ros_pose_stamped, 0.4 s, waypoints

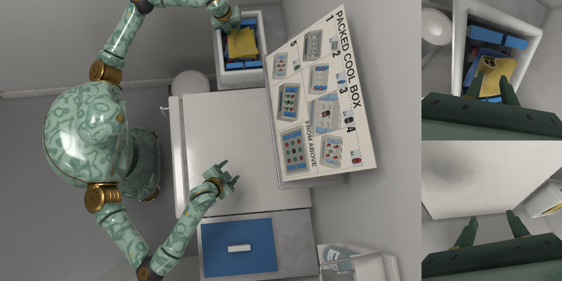R 599 -163 176, 50 47 -73, -56 82 14, 60. L 652 415 171, 37 1 -93, 93 3 37, 34. Base. Camera 521 -276 1277, 1 21 -98, 100 -5 0
right_pose: {position: {x: 0.5993, y: -0.1629, z: 0.1764}, orientation: {x: -0.251, y: 0.895, z: 0.169, w: 0.327}}
right_gripper: {position: 0.0600}
left_pose: {position: {x: 0.6518, y: 0.4151, z: 0.1705}, orientation: {x: 0.682, y: 0.706, z: 0.134, w: 0.133}}
left_gripper: {position: 0.0342}
base: {forward: 0.0000, left: 0.0000, turn_left: 0.000}

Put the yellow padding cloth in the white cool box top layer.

right_pose: {position: {x: 0.5991, y: -0.1628, z: 0.1763}, orientation: {x: -0.251, y: 0.895, z: 0.168, w: 0.327}}
left_pose: {position: {x: 0.6328, y: 0.4209, z: 0.1940}, orientation: {x: 0.667, y: 0.691, z: 0.198, w: 0.193}}
base: {forward: 0.0001, left: 0.0001, turn_left: 0.000}
